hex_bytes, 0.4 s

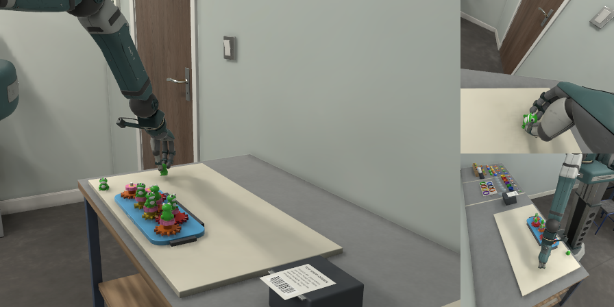R -202 446 1466, 0 100 0, 40 0 92, 16, tips 15 29 124, 24 62 125, 6 58 125. Base. Camera 503, 0 27 96, 100 0 0

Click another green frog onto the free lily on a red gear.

6AE4C960980B7EE889FE88008227F78008008008027ED7F8800800800
